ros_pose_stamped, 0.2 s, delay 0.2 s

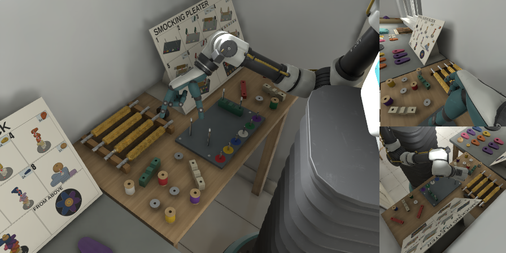R 451 -167 129, -11 50 -86, 98 21 0, 67, tips 15 -9 124, 15 103 124, 6 43 74, -10 41 66, -21 39 59. Base. Camera 302 515 789, 13 -69 -71, -98 -21 3
pose: {position: {x: 0.4514, y: -0.1671, z: 0.1290}, orientation: {x: -0.605, y: -0.751, z: -0.168, w: 0.207}}
gripper: {position: 0.0672}
thumb: {thumb_x: 0.0151, thumb_y: -0.0092, thumb_z: 0.1237}
index: {index_x: 0.0149, index_y: 0.1028, index_z: 0.1243}
middle: {middle_x: 0.0061, middle_y: 0.0432, middle_z: 0.0742}
ring: {ring_x: -0.0103, ring_y: 0.0405, ring_z: 0.0659}
little: {little_x: -0.0212, little_y: 0.0393, little_z: 0.0594}
base: {forward: 0.0000, left: 0.0000, turn_left: 0.000}

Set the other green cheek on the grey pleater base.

pose: {position: {x: 0.4512, y: -0.1668, z: 0.1292}, orientation: {x: -0.605, y: -0.751, z: -0.169, w: 0.206}}
gripper: {position: 0.0674}
thumb: {thumb_x: 0.0151, thumb_y: -0.0092, thumb_z: 0.1236}
index: {index_x: 0.0150, index_y: 0.1033, index_z: 0.1242}
middle: {middle_x: 0.0061, middle_y: 0.0431, middle_z: 0.0735}
ring: {ring_x: -0.0103, ring_y: 0.0403, ring_z: 0.0660}
little: {little_x: -0.0211, little_y: 0.0391, little_z: 0.0595}
base: {forward: 0.0018, left: 0.0074, turn_left: 0.184}
